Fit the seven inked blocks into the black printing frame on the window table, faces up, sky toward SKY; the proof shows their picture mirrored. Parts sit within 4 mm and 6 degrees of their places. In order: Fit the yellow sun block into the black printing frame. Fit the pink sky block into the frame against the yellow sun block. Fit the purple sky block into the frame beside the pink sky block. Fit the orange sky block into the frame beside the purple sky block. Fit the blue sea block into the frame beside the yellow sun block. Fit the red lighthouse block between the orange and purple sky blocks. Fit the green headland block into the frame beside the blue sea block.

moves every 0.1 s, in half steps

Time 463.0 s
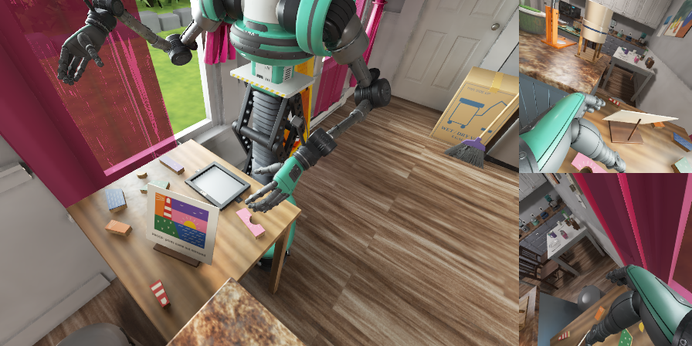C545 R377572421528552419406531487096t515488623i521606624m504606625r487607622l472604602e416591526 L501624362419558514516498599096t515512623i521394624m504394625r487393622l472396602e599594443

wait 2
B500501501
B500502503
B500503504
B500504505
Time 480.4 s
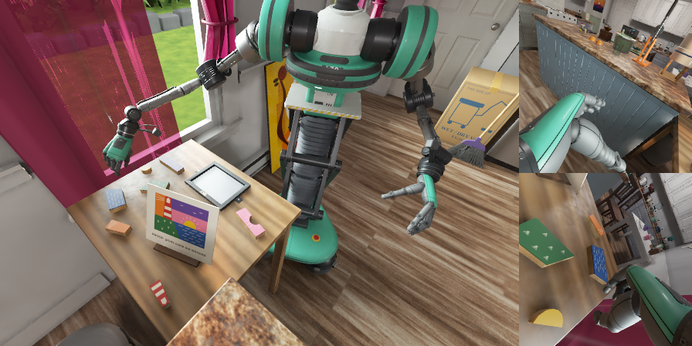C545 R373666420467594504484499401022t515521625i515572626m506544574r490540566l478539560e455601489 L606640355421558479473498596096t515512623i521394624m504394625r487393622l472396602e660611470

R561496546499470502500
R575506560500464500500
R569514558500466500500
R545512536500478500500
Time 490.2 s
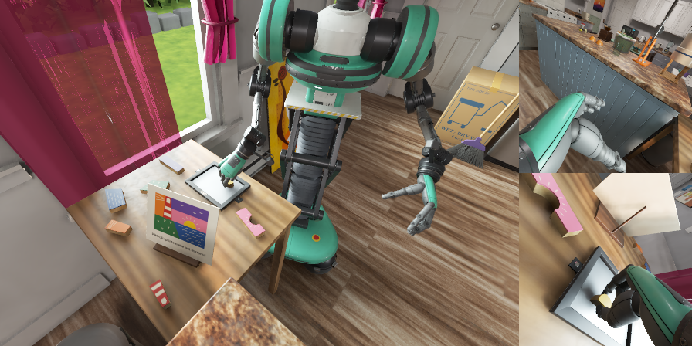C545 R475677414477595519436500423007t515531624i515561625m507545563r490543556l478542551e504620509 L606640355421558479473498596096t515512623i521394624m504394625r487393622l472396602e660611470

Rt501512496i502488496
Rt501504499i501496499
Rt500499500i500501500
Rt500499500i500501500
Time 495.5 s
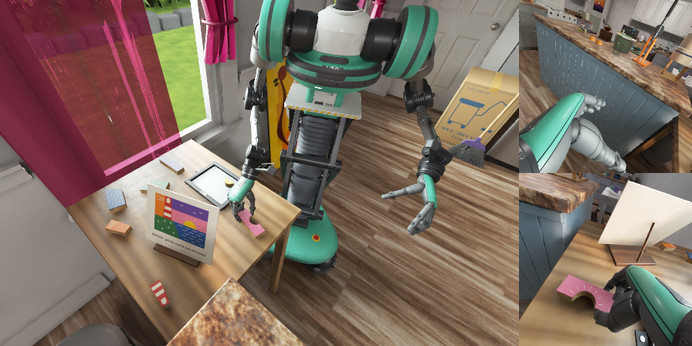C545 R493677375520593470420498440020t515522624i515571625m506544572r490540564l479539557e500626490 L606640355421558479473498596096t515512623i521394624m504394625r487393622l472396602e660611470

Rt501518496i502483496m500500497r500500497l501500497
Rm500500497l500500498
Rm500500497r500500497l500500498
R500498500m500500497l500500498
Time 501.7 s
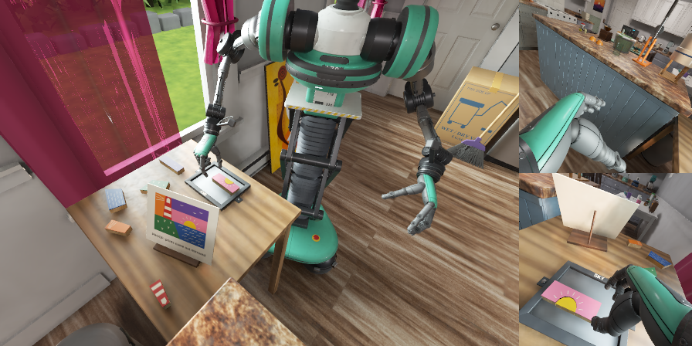C545 R457666423520596481436498423036t515511624i515582625m506543574r490540566l479539560e472587529 L606640355421558479473498596096t515512623i521394624m504394625r487393622l472396602e660611470

R403490538521498528500e508502506
R402494539519498528500e522520505
R402496539519500528500e528532500
R403496538520500529500e525534494
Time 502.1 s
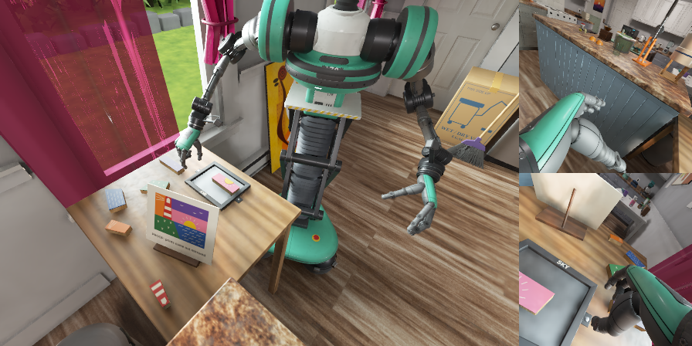C545 R436664431501600495437497422036t515511624i515582625m506543574r490540566l479539560e474590529 L606640355421558479473498596096t515512623i521394624m504394625r487393622l472396602e660611470

R403500538520498529500e509522489
R406508537520498529500e492508488
R425516530520498529500
R449522518517498527500
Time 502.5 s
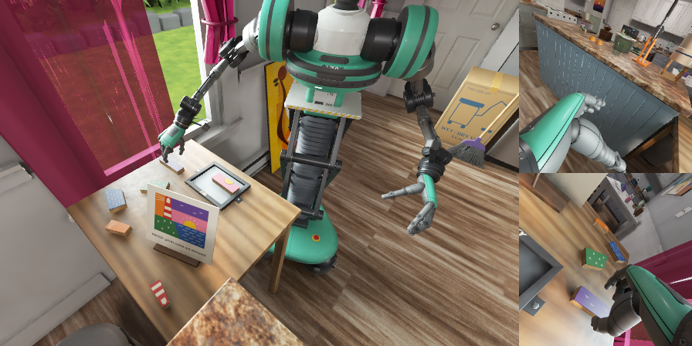C545 R417665439483598508439496421036t515511624i515582625m506543574r490540566l479539560e474593527 L606640355421558479473498596096t515512623i521394624m504394625r487393622l472396602e660611470

R478516508512500517500
R493506502
R500500500
hold
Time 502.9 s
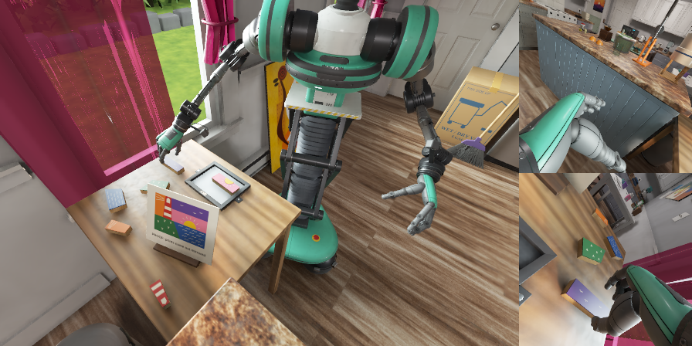C545 R412668441473595515440496420036t515511624i515582625m506543574r490540566l479539560e475595525 L606640355421558479473498596096t515512623i521394624m504394625r487393622l472396602e660611470

R500502500
R499518502
R499534502
R499540502500498500500
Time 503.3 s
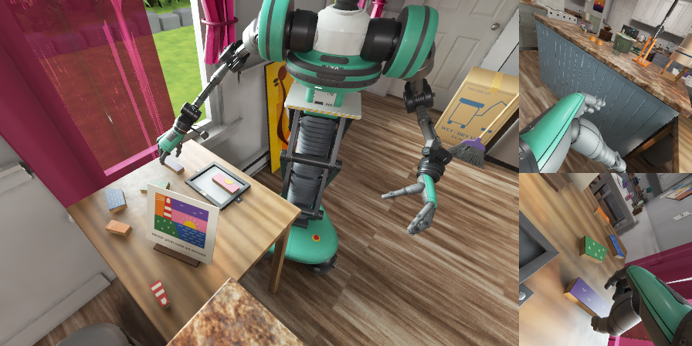C545 R412671441473595515440496420036t515511624i515582625m506543574r490540566l479539560e475597524 L606640355421558479473498596096t515512623i521394624m504394625r487393622l472396602e660611470

R500538500
R502524501
hold
hold
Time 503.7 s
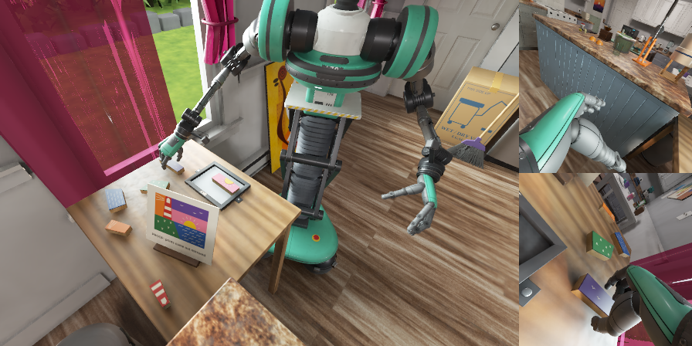C545 R412677441473595515440496420036t515511624i515582625m506543574r490540566l479539560e476599523 L606640355421558479473498596096t515512623i521394624m504394625r487393622l472396602e660611470

hold
Rt500506500i501494500
Rt500511500i501489500
Rt500512500i500488500
Rt500510500i500489500
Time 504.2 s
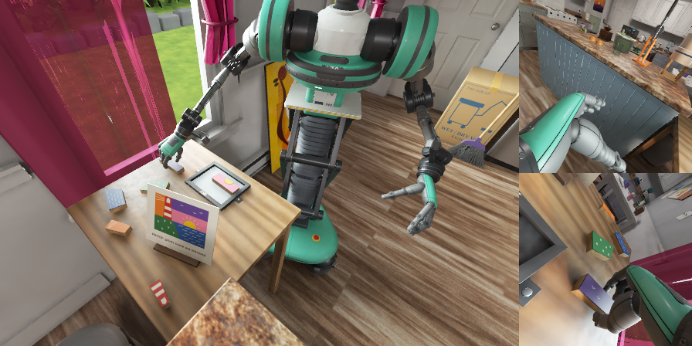C545 R412677441473595515440495420022t515521624i515572625m506543574r490540566l479539560e476599523 L606640355421558479473498596096t515512623i521394624m504394625r487393622l472396602e660611470

Rt500508500i500495500
Rt500499500i500499500
Rt500505498i501493498m500500499r500500499l500500499
Rt501511497i502486496m500500497r500500497l501500497
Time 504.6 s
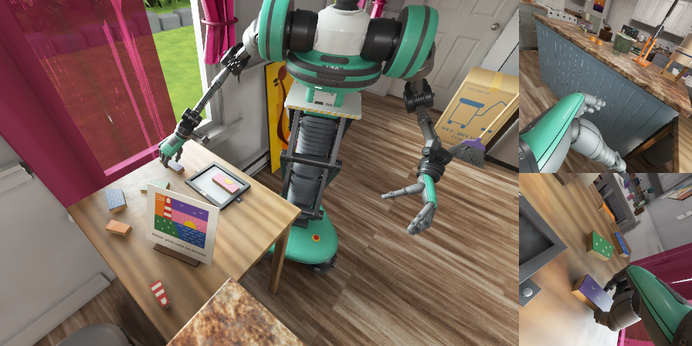C545 R412676441473595515440495420019t515523625i515570626m506543574r490540566l479539560e476599523 L606640355421558479473498596096t515512623i521394624m504394625r487393622l472396602e660611470

Rt501516496i502483495
Rm500500497r500500497l501501497
Rt502517496i502484496m500500497r500500497l501501497
Rm500500497
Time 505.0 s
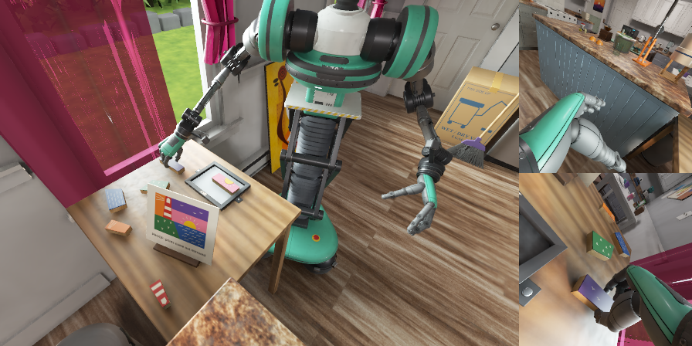C545 R412677441473595515440496420017t515523624i515567625m506544570r490540562l479540556e476599523 L606640355421558479473498596096t515512623i521394624m504394625r487393622l472396602e660611470

Rm500500497r500500497l500500498
Rm500500497l500500498
Rm500500497r500501497l500500498
R500496500
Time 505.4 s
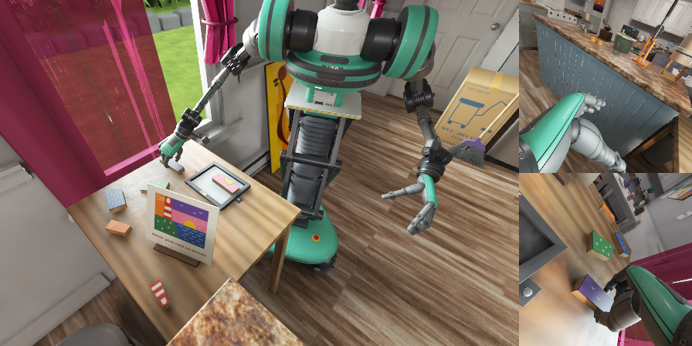C545 R412677441473595515440495420017t515524624i515567625m507544566r490540559l479540553e476599523 L606640355421558479473498596096t515512623i521394624m504394625r487393622l472396602e660611470

R500488500m500501498r500501498l500501498
R500476500
R500462500
R509456492m500501499r500501499l500501499
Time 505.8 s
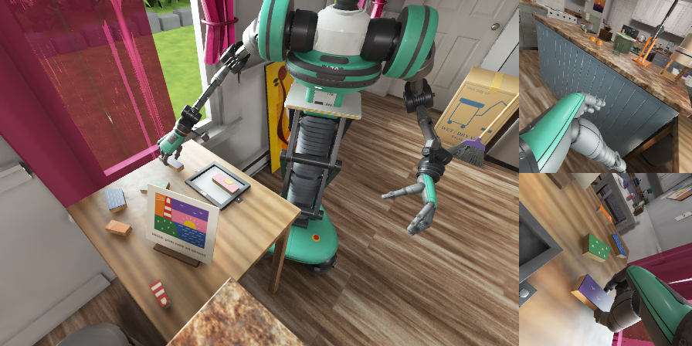C545 R412672441473595515440495420017t516524624i515567625m507545564r490541557l478541551e475597524 L606640355421558479473498596096t515512623i521394624m504394625r487393622l472396602e660611470

R530458478500502500500
R550466463e508512496
R567476449500502500500r499502500e508524486
R575486442500502500500e512534476
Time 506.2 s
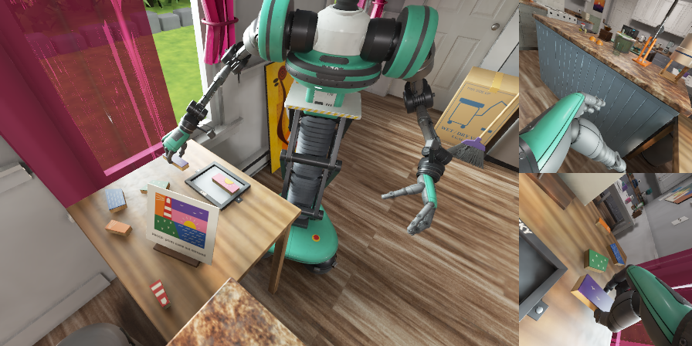C545 R422665434473595515440495420018t516524624i515567625m506545563r490542556l478542551e477599524 L606640355421558479473498596096t515512623i521394624m504394625r487393622l472396602e660611470

R579492440500502500500e514540470
R579496440500502500500e513540464
R579498440e513542459
R579498440498502499500e515542456
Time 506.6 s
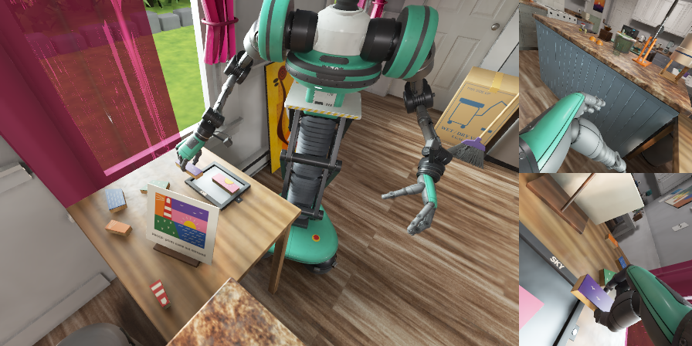C545 R438664421473595515438495421018t516524624i515567625m506545563r490543556l478542551e480608517 L606640355421558479473498596096t515512623i521394624m504394625r487393622l472396602e660611470

R579498440
R579502440500502500500
R577506439
R568514447501502498500
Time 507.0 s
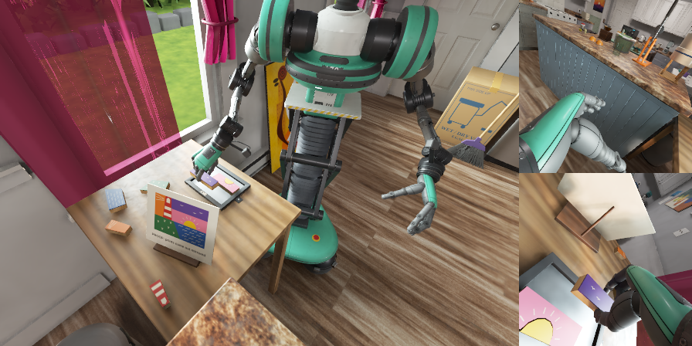C545 R455664409473595515437495422018t516524624i515567625m506545563r490543556l478542551e485617506 L606640355421558479473498596096t515512623i521394624m504394625r487393622l472396602e660611470

R551522462
R530522478498502499500
R512512492
hold
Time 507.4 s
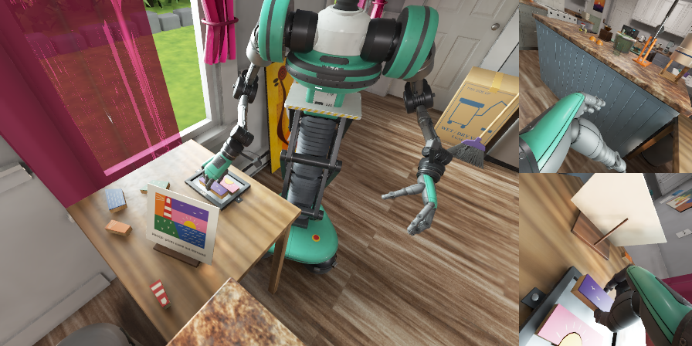C545 R462668403474595516436495423018t516524624i515567625m506545563r490543556l478542551e489621500 L606640354421558479473498596096t515512623i521394624m504394625r487393622l472396602e660611470

hold
hold
hold
hold
R499500502
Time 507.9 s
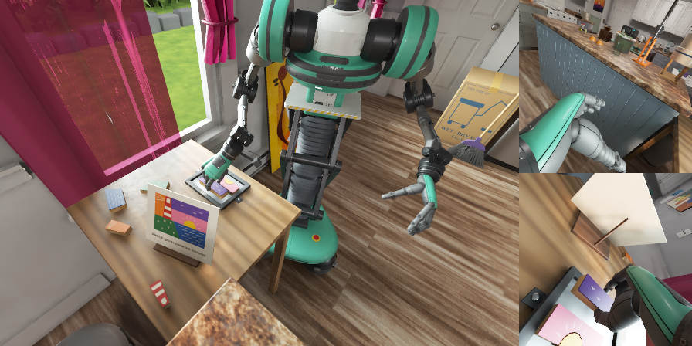C545 R462668403474595516436495423018t516524624i515567625m506545563r490543556l478542551e489621500 L606640355421558479473498596096t515512623i521394624m504394625r487393622l472396602e660611470

hold
hold
hold
R500508497503500500500
R498516496504500498500
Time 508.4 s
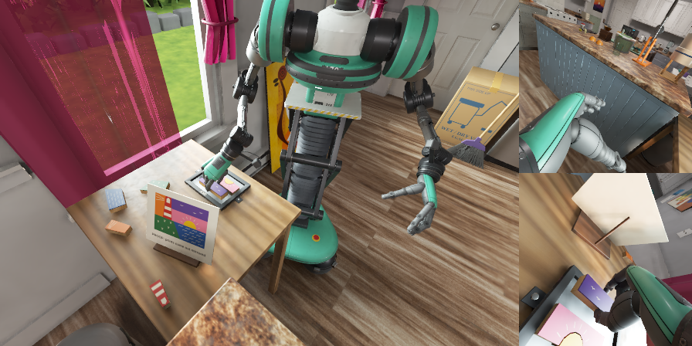C545 R462670403474595517436496423018t516524624i515567625m506545563r490543556l478542551e489621500 L606640355421558479473498596096t515512623i521394624m504394625r487393622l472396602e660611470

R498524496
R500526497
R501524496
R502518494
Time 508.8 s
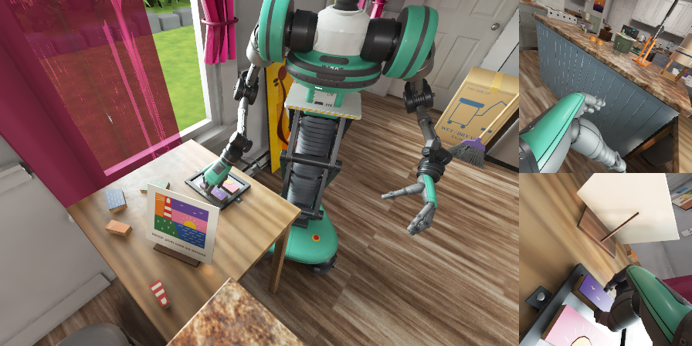C545 R462675402475595517436497423018t516524624i515567625m506545563r490543556l478542551e489622498 L606640355421558479473498596096t515512623i521394624m504394625r487393622l472396602e660611470

hold
R501504498
hold
hold
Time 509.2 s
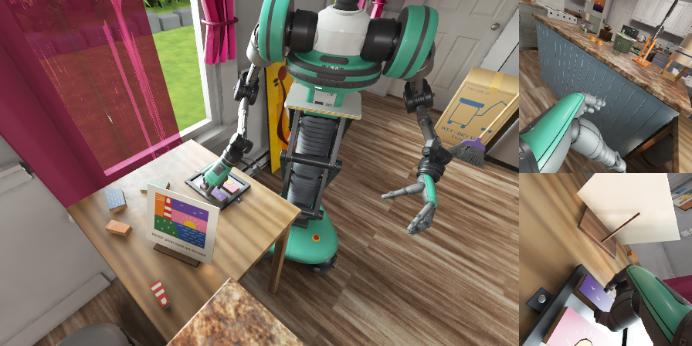C545 R462675402474595517436496423018t516523624i515567625m507545563r490543556l478542551e490622498 L606640355421558479473498596096t515512623i521394624m504394625r487393622l472396602e660611470

Rt500509498i501492498
Rt500501500i500500501
Rt500499500i500501500
Rt500499500i500502500
Rt500499500i500503500
Rt500498500i500504500
